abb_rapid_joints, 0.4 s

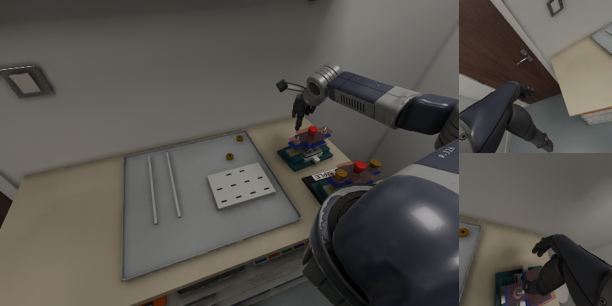R joints 85 98 -99 77 75 -53 45, 480 -604 158, 2 0 -100, 72 -70 2, 60, tips 15 9 125, 23 83 126, 6 84 126, -10 40 66, -22 39 59. L joints 94 90 -44 97 93 -99 4, 368 451 346, 0 0 -100, -100 0 0, 96, tips 15 12 123, 21 -106 124, 4 -106 125, -13 -107 122, -28 -104 102. Torso joints 596. Base. Head -34 44. Camera 99 -47 602, 59 -41 -70, -57 -83 0
T_ROB_R: MoveAbsJ [85.1,98.2,-98.9,77.2,74.6,-53.2,45.4], vmax, fine, tool0;
T_ROB_R: g_MoveTo 59.5;
T_ROB_R: Set_thumb [14.9,8.7,124.7];
T_ROB_R: Set_index [23.4,82.9,125.9];
T_ROB_R: Set_middle [6.2,83.6,125.5];
T_ROB_R: Set_ring [-10.0,40.3,65.7];
T_ROB_R: Set_little [-21.7,38.9,59.3];
T_ROB_L: MoveAbsJ [93.7,89.5,-43.6,97.2,93.1,-99.3,4.4], vmax, fine, tool0;
T_ROB_L: g_MoveTo 96.0;
T_ROB_L: Set_thumb [15.1,12.0,123.1];
T_ROB_L: Set_index [21.1,-105.7,124.2];
T_ROB_L: Set_middle [4.0,-106.2,125.3];
T_ROB_L: Set_ring [-12.5,-106.9,121.5];
T_ROB_L: Set_little [-28.1,-104.4,102.2];
Set_torso [596.5];
Set_base [0.0,0.0,0.0];
Set_head [-34.4,44.0];

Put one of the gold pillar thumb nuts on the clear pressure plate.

T_ROB_R: MoveAbsJ [71.4,95.1,-100.0,70.3,73.4,-52.0,44.1], vmax, fine, tool0;
T_ROB_R: g_MoveTo 41.7;
T_ROB_R: Set_thumb [14.9,18.4,124.7];
T_ROB_R: Set_index [23.6,73.1,125.9];
T_ROB_R: Set_middle [6.2,74.0,125.6];
T_ROB_R: Set_ring [-10.0,39.9,65.2];
T_ROB_R: Set_little [-21.5,38.8,59.2];
T_ROB_L: MoveAbsJ [93.8,89.5,-43.5,97.3,93.2,-99.3,4.3], vmax, fine, tool0;
Set_base [-0.1,-0.1,0.0];
